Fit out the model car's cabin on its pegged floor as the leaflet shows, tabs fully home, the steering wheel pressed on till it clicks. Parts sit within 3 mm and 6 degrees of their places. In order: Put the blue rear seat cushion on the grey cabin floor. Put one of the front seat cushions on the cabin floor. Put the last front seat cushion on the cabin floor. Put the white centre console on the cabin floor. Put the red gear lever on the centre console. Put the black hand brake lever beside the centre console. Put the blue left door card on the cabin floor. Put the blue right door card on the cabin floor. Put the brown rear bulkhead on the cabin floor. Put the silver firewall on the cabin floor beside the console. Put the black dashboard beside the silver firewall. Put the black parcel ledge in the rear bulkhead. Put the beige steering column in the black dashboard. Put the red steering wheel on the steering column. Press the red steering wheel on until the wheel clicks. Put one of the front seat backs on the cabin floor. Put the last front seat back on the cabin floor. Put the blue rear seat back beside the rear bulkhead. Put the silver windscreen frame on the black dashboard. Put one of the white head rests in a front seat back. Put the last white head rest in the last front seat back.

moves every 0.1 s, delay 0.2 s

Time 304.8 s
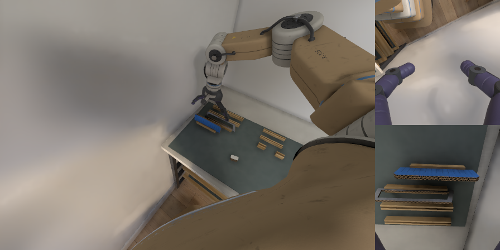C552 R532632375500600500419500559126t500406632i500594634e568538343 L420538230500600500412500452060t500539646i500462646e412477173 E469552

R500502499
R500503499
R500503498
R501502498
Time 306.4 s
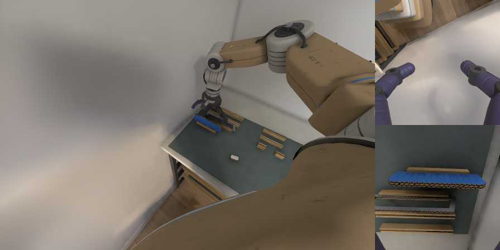C552 R532639375500600500419500559126t500406632i500594634e567542343 L420538230500600500412500452060t500539646i500462646e412477173 E469552

hold
hold
R500505499
R500512499
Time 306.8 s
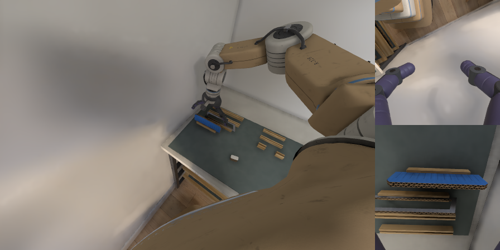C552 R532640375500600500419500559126t500406632i500594634e567543343 L420538230500600500412500452060t500539646i500462646e412477173 E469552

R500516498
R500514499500500500500
R501511499
R500508499
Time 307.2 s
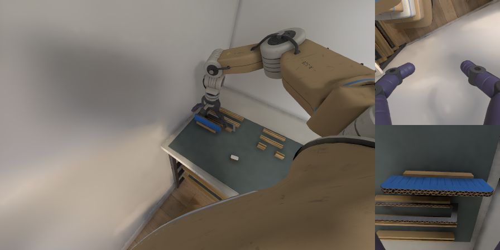C552 R532646375500600500419500559126t500406632i500594634e565546343 L419538230500600500412500452060t500539646i500462646e412477173 E469552

hold
hold
hold
Rt500504503i500496502
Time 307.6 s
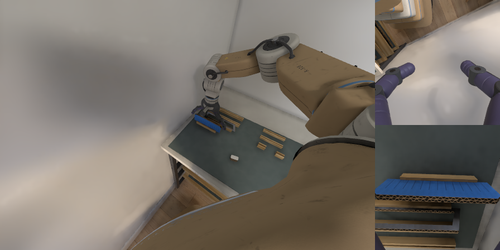C552 R532649375500600500419500559126t500406632i500594634e563549343 L420538230500600500412500452060t500539646i500462646e412477173 E469552

hold
Rt500503503i500496502
Rt500503503i500495504
Rt500503503
Rt500505503i500496503
